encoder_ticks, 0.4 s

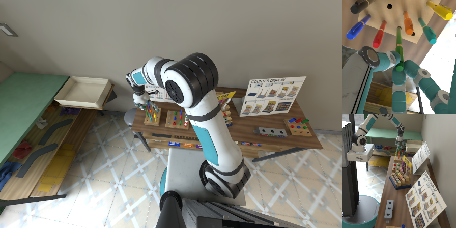R joints -47 34 94 0 51 -101, 448 424 176, 0 0 -100, -85 52 0, 7, tips 0 -11 146, 96 -31 142, 7 10 146, -7 9 146, -96 -31 142. Torso joints 693. Base. Camera 10 197 843, 51 5 -86, 10 -99 0
1508,2437,3120,2049,2633,898,7,0,-11,146,96,-31,142,7,10,146,-7,9,146,-96,-31,142,693,0,0,2048

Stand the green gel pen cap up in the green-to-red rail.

1508,2362,3084,2049,2745,898,0,0,-1,140,92,-30,144,2,3,141,-1,2,141,-90,-29,144,693,0,0,2048
